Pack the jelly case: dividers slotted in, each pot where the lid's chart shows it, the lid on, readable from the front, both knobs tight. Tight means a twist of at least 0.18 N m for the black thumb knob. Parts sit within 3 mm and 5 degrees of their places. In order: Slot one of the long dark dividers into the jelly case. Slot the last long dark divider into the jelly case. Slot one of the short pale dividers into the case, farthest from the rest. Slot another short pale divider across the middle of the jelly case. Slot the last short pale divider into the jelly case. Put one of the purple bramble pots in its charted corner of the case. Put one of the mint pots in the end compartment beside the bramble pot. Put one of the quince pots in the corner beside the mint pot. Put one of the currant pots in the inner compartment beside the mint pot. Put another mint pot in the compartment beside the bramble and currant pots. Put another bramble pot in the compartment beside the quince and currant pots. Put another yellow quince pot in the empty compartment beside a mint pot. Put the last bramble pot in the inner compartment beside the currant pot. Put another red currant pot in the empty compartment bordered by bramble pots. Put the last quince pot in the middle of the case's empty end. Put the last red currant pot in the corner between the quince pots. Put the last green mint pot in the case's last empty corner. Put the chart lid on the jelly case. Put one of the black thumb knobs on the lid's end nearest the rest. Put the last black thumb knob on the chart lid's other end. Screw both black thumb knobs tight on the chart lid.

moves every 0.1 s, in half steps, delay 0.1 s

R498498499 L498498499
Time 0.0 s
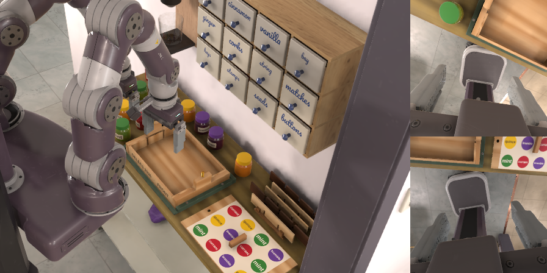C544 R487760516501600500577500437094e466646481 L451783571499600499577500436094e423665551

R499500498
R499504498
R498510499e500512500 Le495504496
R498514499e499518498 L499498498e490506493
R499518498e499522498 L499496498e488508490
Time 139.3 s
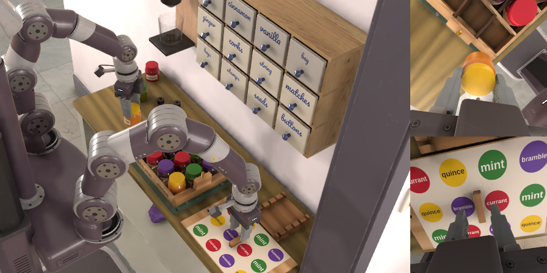C544 R541827492501600500559500419036e490722488 L459799587504600498464500407047e400705566

L595524494
L574524502501502498500
L546518505501502498500
L519508505
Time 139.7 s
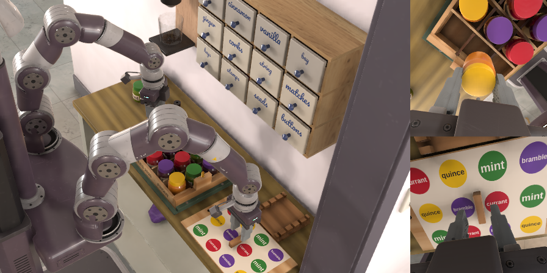C544 R541827492501600500559500419036e490722488 L476804586504600497461499408047e417709569

hold
L500498500
hold
hold
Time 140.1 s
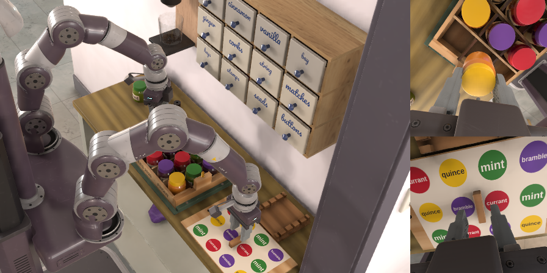C544 R541827492501600500559500419036e490722488 L478805586505600497461499408047e419710570

L498498501
L496506499
L497524495
L497538495
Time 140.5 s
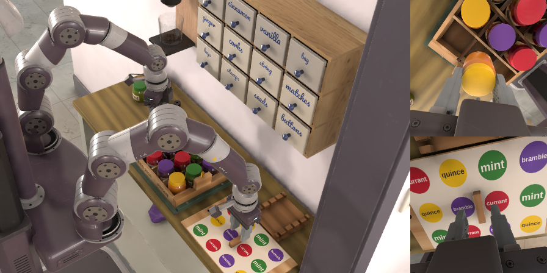C544 R541827492501600500559500419036e490722488 L478806586505600497461499408047e420711570

L499544498
L498548499
L496552499
L496548499
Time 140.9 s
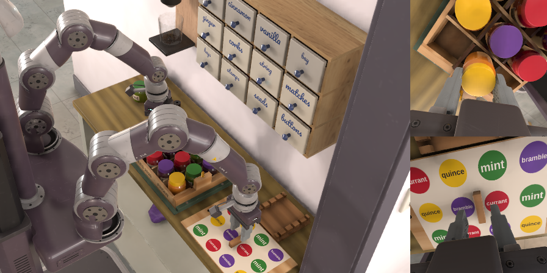C544 R541827492501600500559500419036e490722488 L478817585505600497461499408047e424714571

L498534501
L498518501
hold
hold
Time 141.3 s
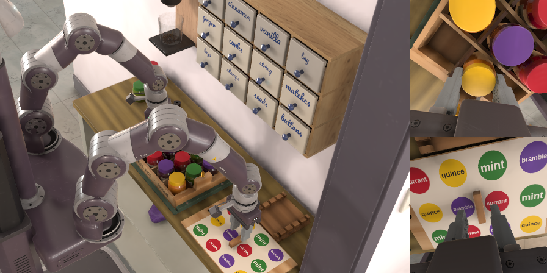C544 R541827492501600500559500419036e490722488 L478824586505600497461500408047e428717573

hold
L498502499500500500510
hold
hold
hold
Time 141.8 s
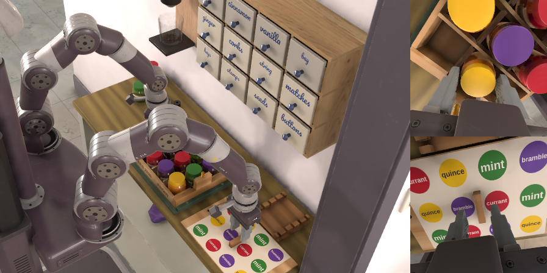C544 R541827492501600500559500419036e490722488 L478824585505600497461499408057e428717573

L498494499
L498480501
L495462503
L482440514499496498500
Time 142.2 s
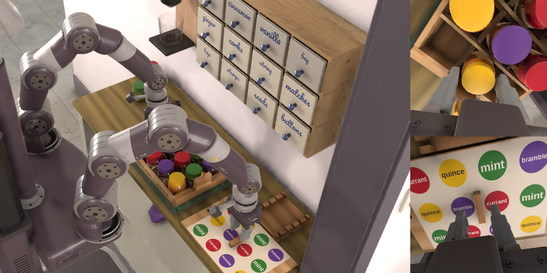C544 R541827492501600500559500419036e490722488 L478821586505600497461499408057e428717572

L467428530498490493500
L446448551497484489500
L429476569496480486500
L424496578496476486500
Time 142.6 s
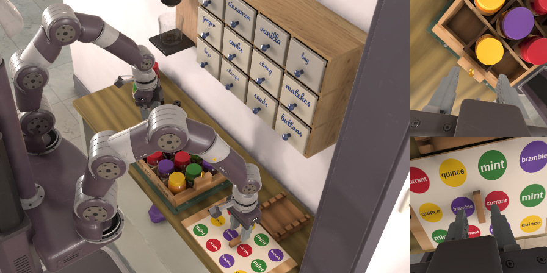C544 R541827492501600500559500419036e490722488 L470810594512599496469500405057e415710572

L427506583496476486500
L437510590498476485500
L450512598500476485500
L466510607500476485500
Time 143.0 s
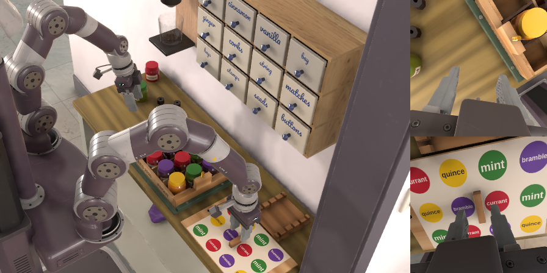C544 R541827492501600500559500419036e490722488 L456811612525597495486499401057e406709577

L481510611500476485500
L497510613501478488500
L510508613503482488500
L520506612503482488500
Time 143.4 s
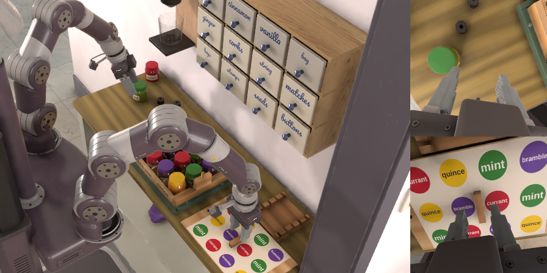C544 R541827492501600500559500419036e490722488 L454813635535594499502498400057e406713589

L525506611503482488500
L527506610503482488500
L527506610503482488500
L528506608505482489500
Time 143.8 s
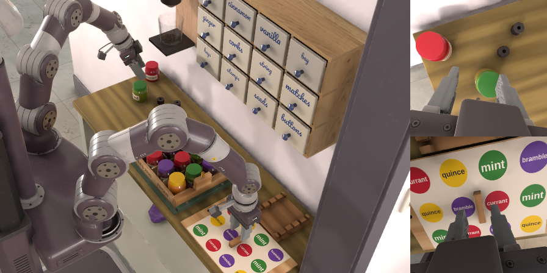C544 R541827492501600500559500419036e490722488 L459814659542591505515499401057e409722603

L525506603505484489500
L519504580505488491500
L512502553504492493500
L506498524
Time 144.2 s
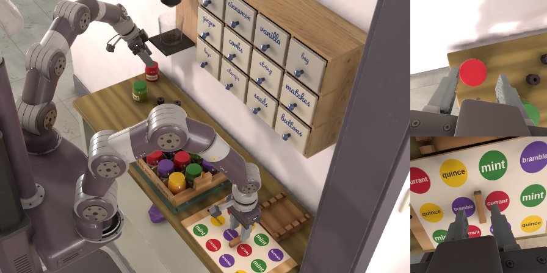C544 R541827493501600500559500419036e490722488 L464816678547588511524499403057e412732615

L500498506
hold
hold
hold
hold
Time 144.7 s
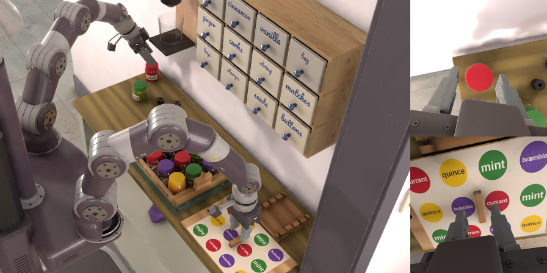C544 R541827492501600500559500419036e490722488 L465816681548587512525500403057e413734617

hold
L501498498
hold
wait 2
L499504496500500500508
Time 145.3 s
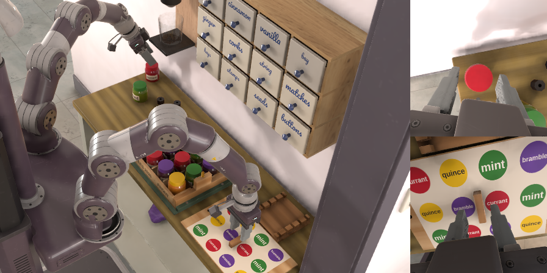C544 R541827492501600500559500419036e490722488 L465816680548587512525500403057e413734617

L502514494
L502528494
L500538494499500498500
L499534496
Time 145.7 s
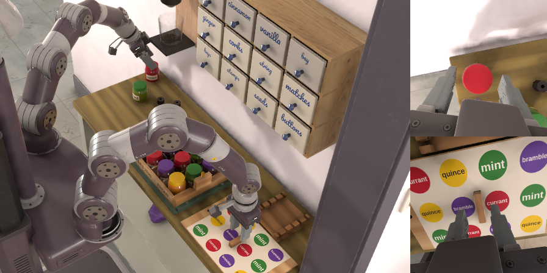C544 R541827492501600500559500419036e490722488 L466821680548587512525500403065e413735617

L498522499
L498508499
hold
hold
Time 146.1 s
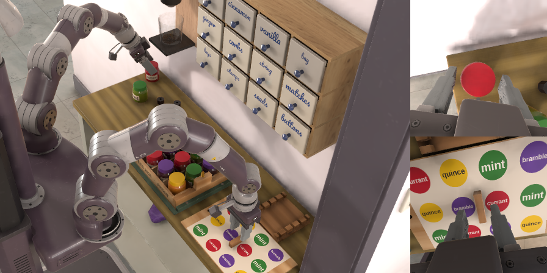C544 R541827492501600500559500419036e490722488 L465825679549586512525499403065e414738619

L501498498500500500460
L501500498500500500460
L498498499500500500460
L498498499500500500490
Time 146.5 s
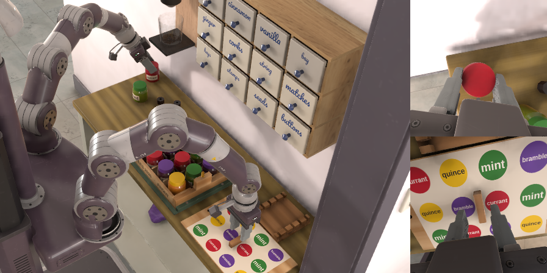C544 R541827492501600500559500419036e490722488 L466825679549587512525499403047e414738619

L498498499500500500490
L499498498500500500490
L499492496
L501480490
L507470467
L516470430
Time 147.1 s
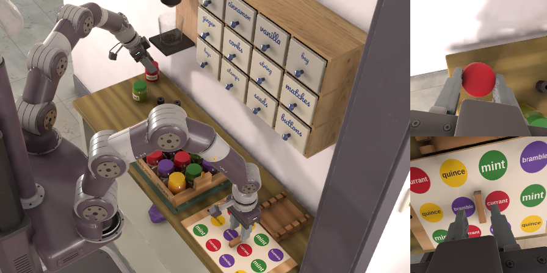C544 R541827492501600500559500419036e490722488 L466824679549587512525499403047e414737618

L523474405500502500500
L525480395500504500500
L526482393500506500500
L528482392498508499500
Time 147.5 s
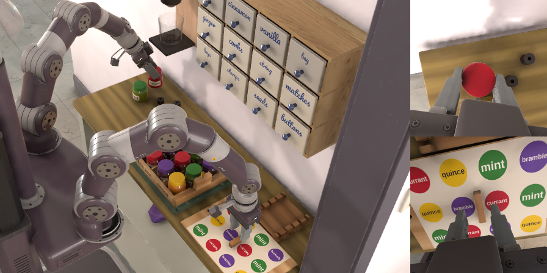C544 R541827492501600500559500419036e490722488 L470819661549586512524500403047e414727606

L530482392498510499500
L532482393498510499500
L532482393500512500500
L532482393500514500500
